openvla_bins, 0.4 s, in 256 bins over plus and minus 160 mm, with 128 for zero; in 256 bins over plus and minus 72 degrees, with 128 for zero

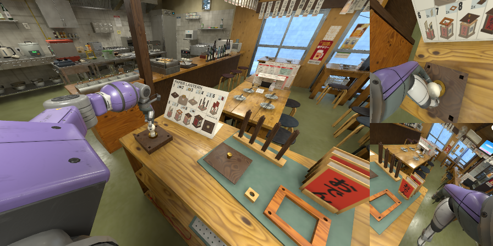R 505 190 84, 0 80 61, 65 -46 61, 96, tips 15 -12 123, 21 106 124, 4 106 125, -13 107 122. L -195 21 720, 5 99 16, 10 15 -98, 23, tips 16 -21 124, 15 -75 125, 6 -44 74, -10 -40 66. Base. Head 40 37. Camera 557, 0 -80 -60

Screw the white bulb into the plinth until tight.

128 128 128 128 128 128 255 128 128 128 128 128 128 128 128 128 128 128 128 129 129 128 128 188 174 17 129 117 125 129 137 126 128 128 125 128 128 125 128 128 128 128 128
